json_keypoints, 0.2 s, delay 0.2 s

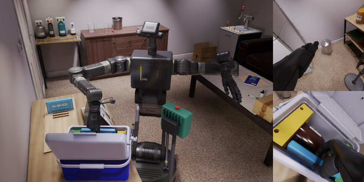R 497 -266 966, -35 -7 -94, 93 12 -35, 18, tips 15 31 124, 23 64 124, 6 64 125, -10 43 56, -22 42 51. L 341 424 1162, 16 -26 -95, -83 -56 1, 29, tips 55 -104 74, 26 -143 97, 4 -153 102, -17 -145 98, -40 -123 85. Base. Camera 1507 93 1817, -86 -12 -49, -13 99 0
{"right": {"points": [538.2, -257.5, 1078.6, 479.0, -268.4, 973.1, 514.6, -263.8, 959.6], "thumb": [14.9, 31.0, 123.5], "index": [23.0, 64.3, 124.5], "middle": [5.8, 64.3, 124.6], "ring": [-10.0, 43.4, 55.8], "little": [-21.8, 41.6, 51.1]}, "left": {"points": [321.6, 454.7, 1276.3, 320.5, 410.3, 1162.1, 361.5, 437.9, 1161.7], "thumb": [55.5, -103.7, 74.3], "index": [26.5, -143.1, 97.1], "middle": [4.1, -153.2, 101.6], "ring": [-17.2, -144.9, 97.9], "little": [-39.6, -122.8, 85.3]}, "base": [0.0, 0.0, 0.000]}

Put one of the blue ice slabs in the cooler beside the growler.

{"right": {"points": [562.0, -253.6, 1037.8, 491.5, -266.6, 940.8, 511.7, -264.1, 928.7], "thumb": [15.8, 54.1, 113.9], "index": [22.3, 53.2, 121.5], "middle": [5.4, 51.7, 119.0], "ring": [-10.1, 43.7, 55.6], "little": [-21.4, 41.6, 51.2]}, "left": {"points": [321.8, 455.2, 1275.5, 320.6, 410.7, 1161.3, 361.8, 438.5, 1160.8], "thumb": [55.6, -103.7, 74.3], "index": [26.5, -143.2, 96.9], "middle": [4.2, -154.0, 100.9], "ring": [-17.1, -144.9, 97.9], "little": [-39.5, -122.4, 86.2]}}
